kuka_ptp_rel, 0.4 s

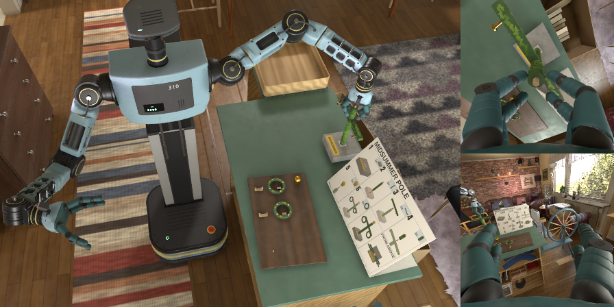R joints 23 27 19 93 -74 91 -140, 514 -236 426, 33 94 -7, 93 -34 -11, 112, tips 19 -66 131, 19 66 131, -19 66 131, -19 -66 131. L joints 49 122 -79 77 -64 71 7, 162 735 268, 0 -1 -100, 58 82 -1, 28, tips 19 22 131, 19 -22 131, -19 -22 131, -19 22 131. Torso joints 832. Base. Camera 1091 53 1444, -58 11 -81, 21 98 -1

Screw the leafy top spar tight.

R: PTP_REL {A1 -0.04, A2 0.00, A3 0.04, A4 0.05, A5 0.02, A6 0.01, A7 0.01}
L: PTP_REL {A1 -2.14, A2 -0.85, A3 0.74, A4 -1.86, A5 1.69, A6 -0.16, A7 11.84}
L: GRIP(27.6)
